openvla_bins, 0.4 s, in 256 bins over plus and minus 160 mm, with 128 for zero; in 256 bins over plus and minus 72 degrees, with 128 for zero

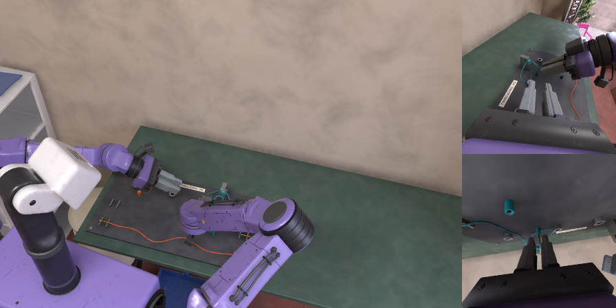R -59 159 1422, 16 -3 99, -96 -22 15, 14. L -167 97 1405, 84 43 33, -10 72 -69, 18. Base. Camera 1196, 4 -68 -73

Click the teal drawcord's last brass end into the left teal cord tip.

148 119 97 115 112 174 39 175 132 95 130 126 144 50 128 128 128
